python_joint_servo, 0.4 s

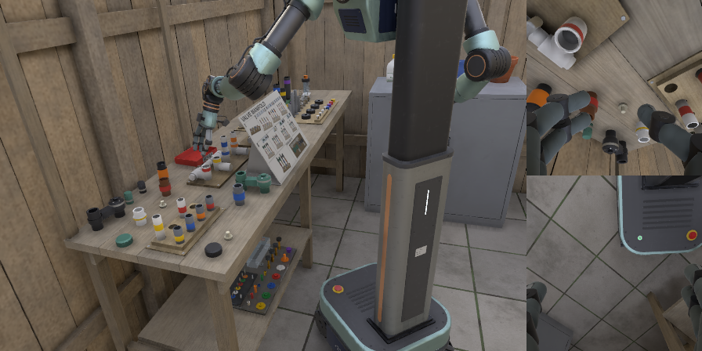R joints -40 0 92 0 -52 -90, 119 -236 750, 0 0 -100, 0 100 0, 126, tips 0 -75 146, 12 74 147, -12 74 147. L joints -10 45 90 22 -83 7, 358 578 948, -4 39 -92, -100 -7 2, 44, tips 0 31 145, 12 -31 146, -12 -30 147. Torso joints 918. Base. Camera -944 830 1451, 84 -32 -43, -39 -92 -8
right.servo_j([-0.694, -0.003, 1.602, 0.000, -0.907, -1.575])
right.gripper.move(0.126)
right.move_thumb(0.000, -0.075, 0.146)
right.move_index(0.012, 0.074, 0.147)
right.move_middle(-0.012, 0.074, 0.147)
left.servo_j([-0.175, 0.787, 1.572, 0.383, -1.454, 0.127])
left.gripper.move(0.044)
left.move_thumb(0.000, 0.031, 0.145)
left.move_index(0.012, -0.031, 0.146)
left.move_middle(-0.012, -0.030, 0.147)
torso.move(0.918)
base.move(0.000, 0.000, 0.000)

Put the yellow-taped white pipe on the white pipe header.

left.servo_j([-0.469, 1.059, 1.535, 0.655, -1.215, 0.374])
left.move_thumb(0.000, 0.032, 0.145)
left.move_index(0.012, -0.030, 0.146)
left.move_middle(-0.012, -0.031, 0.147)
